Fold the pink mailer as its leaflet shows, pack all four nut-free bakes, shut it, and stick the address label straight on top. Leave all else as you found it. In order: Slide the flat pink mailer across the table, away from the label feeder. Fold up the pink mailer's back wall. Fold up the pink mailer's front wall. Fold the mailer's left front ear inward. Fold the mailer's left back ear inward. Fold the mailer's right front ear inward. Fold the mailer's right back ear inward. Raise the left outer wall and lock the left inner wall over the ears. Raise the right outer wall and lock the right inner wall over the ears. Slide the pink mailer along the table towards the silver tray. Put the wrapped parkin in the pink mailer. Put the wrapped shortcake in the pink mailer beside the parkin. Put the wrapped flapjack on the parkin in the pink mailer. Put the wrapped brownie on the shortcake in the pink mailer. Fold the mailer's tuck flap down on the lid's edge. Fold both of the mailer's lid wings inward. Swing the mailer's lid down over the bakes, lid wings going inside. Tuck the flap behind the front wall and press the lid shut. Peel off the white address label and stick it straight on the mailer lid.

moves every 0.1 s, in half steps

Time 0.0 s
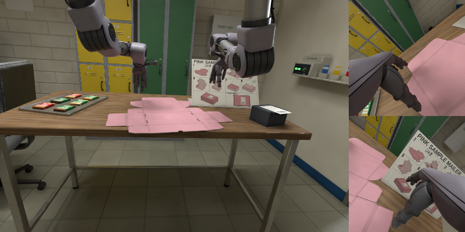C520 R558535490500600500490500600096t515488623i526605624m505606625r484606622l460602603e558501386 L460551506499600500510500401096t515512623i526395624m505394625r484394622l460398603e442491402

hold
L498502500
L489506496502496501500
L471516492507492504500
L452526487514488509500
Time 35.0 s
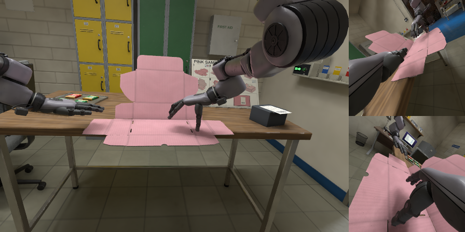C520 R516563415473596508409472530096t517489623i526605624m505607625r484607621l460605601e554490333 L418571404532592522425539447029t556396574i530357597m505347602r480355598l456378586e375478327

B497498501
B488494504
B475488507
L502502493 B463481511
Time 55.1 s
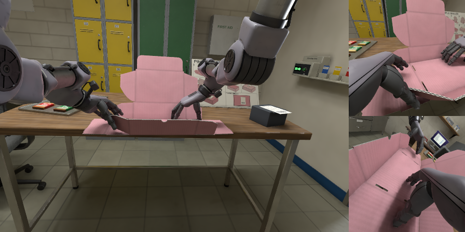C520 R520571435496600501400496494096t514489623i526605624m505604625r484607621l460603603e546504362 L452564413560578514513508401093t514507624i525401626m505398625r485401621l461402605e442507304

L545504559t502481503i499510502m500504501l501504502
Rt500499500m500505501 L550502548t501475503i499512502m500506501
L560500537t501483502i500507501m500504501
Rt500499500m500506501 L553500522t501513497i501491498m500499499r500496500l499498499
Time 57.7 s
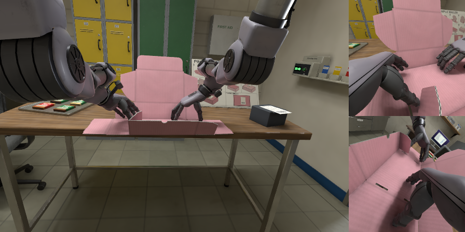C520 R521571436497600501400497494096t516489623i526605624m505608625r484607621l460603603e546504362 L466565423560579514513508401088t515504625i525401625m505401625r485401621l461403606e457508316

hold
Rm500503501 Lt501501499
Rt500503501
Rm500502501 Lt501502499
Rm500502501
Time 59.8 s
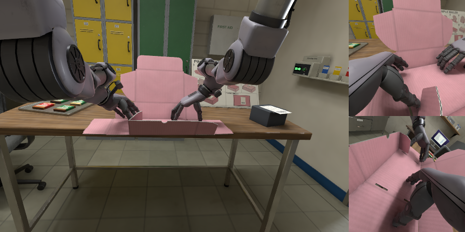C520 R521571436497600501400497494096t515489623i526605624m505607625r484607621l460603603e546504362 L466565423560579514513508401090t515506624i525401625m505401625r485401621l461403606e457508316

hold
hold
Lt499500500
Rt499503500
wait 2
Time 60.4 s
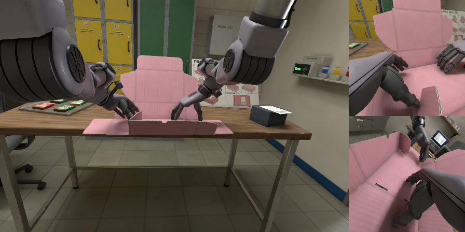C520 R521571436497600501400497494096t515489622i526605624m505608625r484607621l460603603e546504362 L466565423560579514514508401090t514506624i525401625m505401625r485401621l461403606e457508316

Rm500498502
R498526490t499504501 Lt501500500
hold
Rm500497502
hold
hold
hold
hold
hold
Lt501499500
hold
hold
Rm500497502 Lt501500500
hold
hold
hold
hold
hold
Lt501501500
Rm500496502
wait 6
Rm500496501 L458500489
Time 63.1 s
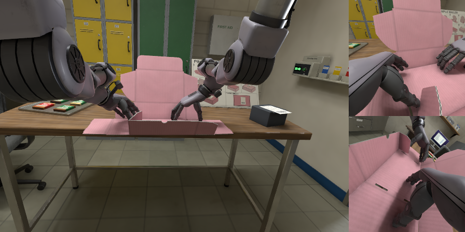C520 R520571436497600501400497494096t515488622i526605624m505607625r484607621l460603603e546504362 L466565423560579514513508401090t515505624i525401625m505401625r485401621l461403606e457508316

L417500481
L392500478498498500500
Rm500495502 L397500483
Rt500504501 L404500496t499500500
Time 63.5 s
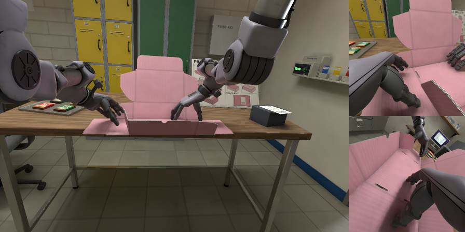C520 R520571436497600501400497495096t515488622i526605624m505607624r484607621l460603603e546504362 L448565420560579514514507401090t516506624i525401625m505401625r485401621l461403606e439508312

R500526490 L414502512
Rm500495503 L435500538
L460500557
L494500563
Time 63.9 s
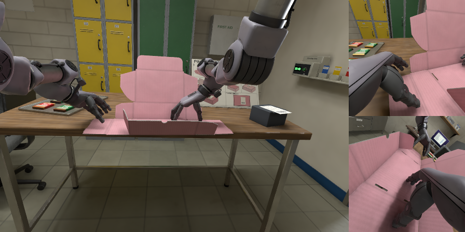C520 R520571436497600501400497495096t515488622i526605624m505606625r484607621l460603603e546504362 L434565427560578514514507401090t515506624i525401625m505401625r485401621l461403606e427507320

L523502552
L547502516
L555502483
Rm500496503 L554502450
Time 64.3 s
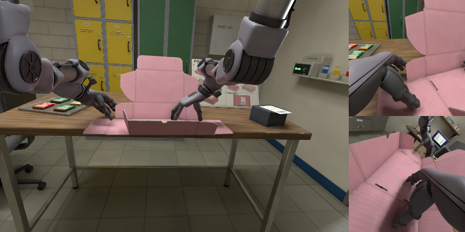C520 R520571436497600501400497494096t515488622i526605624m505606625r484607621l460603603e546504362 L442565432560579514514507401090t515506624i525400625m505401625r485401621l461403606e434509325

L551502437
L558502441
R500528490t499504501m500496502 L567500461500502498500
L578500481501504496500i500502501
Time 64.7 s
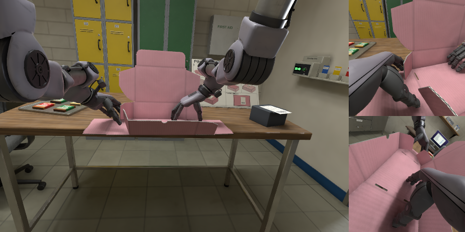C520 R520571436496600501400496494096t515488623i526605624m505606626r484607621l460603603e546504362 L454564422560579514514507401091t515506624i525400625m505401625r485401621l461403606e445509314

L576502498501506494500
L575504505500508490500
L568502508501510487500t501500500i500502500
L563502507501510487500
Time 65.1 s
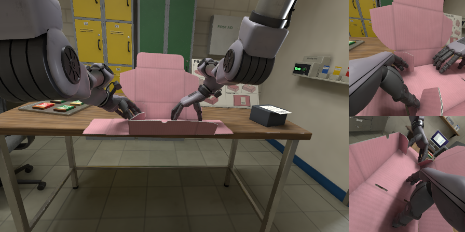C520 R520571436496600501400496494096t515488623i526605624m505606625r484607621l460602603e546504362 L469565422566575512510507401089t514506624i525402626m505401625r485401621l461403606e456508317

L558502509501510487500
Rm500497502 L536502504i500499500
L512500499t501500500i500499500
Li500499500
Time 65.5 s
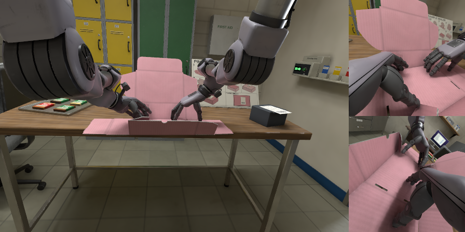C520 R520571436496600501400497494096t515488623i526605624m505606625r484607621l460602603e546504362 L478565424570571509506507400089t515505624i525402626m505401625r485401621l461403606e459508320

hold
hold
Lm500499501
Lt500501500
hold
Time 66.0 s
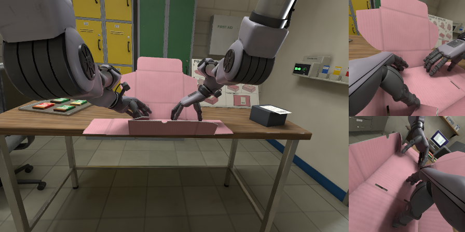C520 R520571436496600501400497494096t515488623i526605624m505606625r484607621l460602603e546504362 L478565424570571509506507400089t515505625i525401626m505401626r485401621l461403606e459508319

L495502497t500502500m500499500
L480502494499498502500
L463500492499496506500
L455500490500494508500t500497500i500501500l500498499
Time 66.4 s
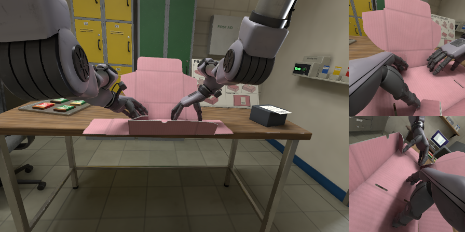C520 R520571436496600501400497494096t515488623i526605624m505606625r484607621l460602603e546504362 L473564423568573510508507401090t515506625i525402626m505400626r485401621l461403606e457508319

L456500490500494508500t500491502i500504501m500501500l500499500
L456500490498494509500t500484502i500507501m500504500
L461502491498494507500i500506501
L465502492499494506500t500492500
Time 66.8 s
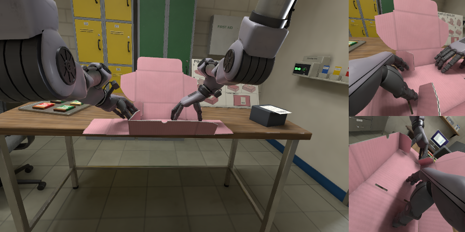C520 R520571436496600501400497494096t515488623i526605624m505606625r484607621l460602603e546504362 L464565422564576512512507401070t515491627i525409627m505404626r485401621l461402605e453508316

Rm500497501 L469500491t500500499i500499500
L473500492499498504500t500506499i500497499m500499499
L474500494499498504500t500509499i501496499
L472500494t500508499i500496499
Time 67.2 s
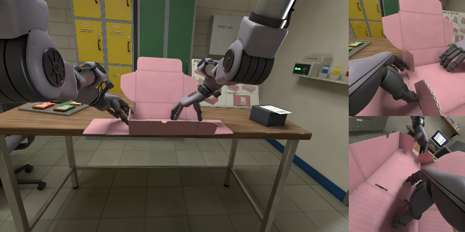C520 R520571436497600501400497495096t515488623i526605624m505606624r484607621l460602603e546504362 L459564421561578514513507401077t515496626i525406626m505403625r485401621l461402605e450509314

Rm500497502 L463502492500498502500t500506499m500498500
L446502488500498502500t500507499i500497500l500501500
Rm500497503 L438500488500498502500t500506499i500497499m500498500
L455500490
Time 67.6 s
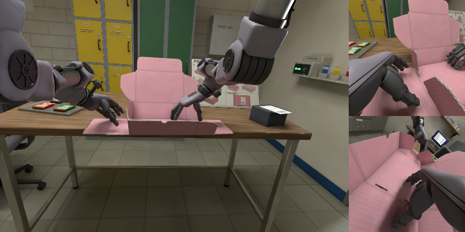C520 R520571436497600501400497495096t515488623i526605624m505606625r484607621l460602603e546504362 L448565420560579515514507401087t515504625i525402625m505401625r485401621l461403606e441509312

L483500496i500499500l500501501
Lt500501500i500499500
Ll500501501
Ll500499500
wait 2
